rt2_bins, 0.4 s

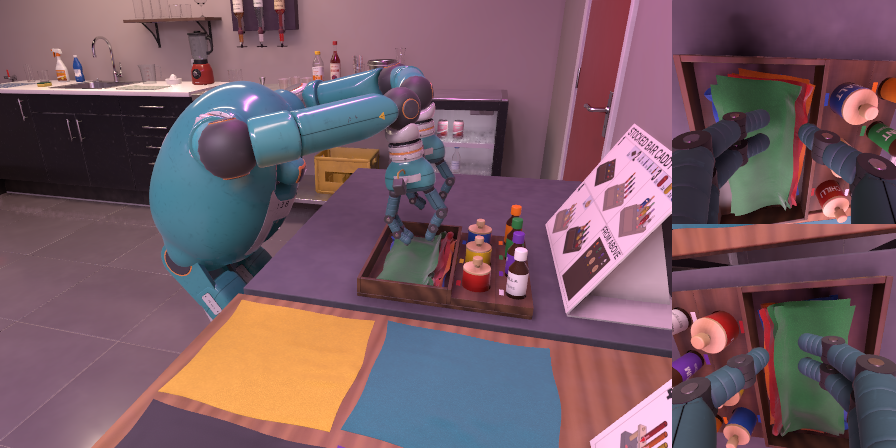R 542 -305 118, 17 0 -98, -98 1 -17, 24, tips 0 -21 145, 12 20 147, -12 19 147. L 538 -114 119, 18 0 -98, 98 0 18, 24, tips 0 21 146, 12 -20 146, -12 -20 146. Base. Camera 663 -1134 485, -30 87 -38, 95 31 -2

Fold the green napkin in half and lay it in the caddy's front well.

0 116 129 139 128 131 128 87 128 103 128 128 153 128 128 153 128 111 144 144 128 132 128 86 128 153 128 128 103 128 128 103 128 128 128 128
